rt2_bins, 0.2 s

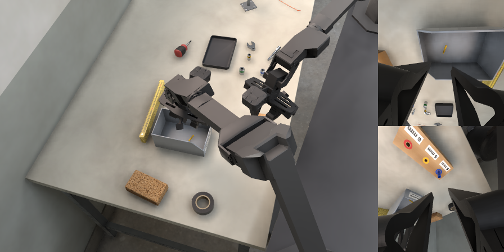R 306 114 121, 15 36 -92, -93 37 0, 26. L 490 174 103, -1 -16 -99, 99 -12 1, 34. Camera 188 636 938, 30 -45 -84, -90 -43 -10

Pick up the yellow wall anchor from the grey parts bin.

0 127 126 136 128 128 128 154 128 128 128 128 128 128 122
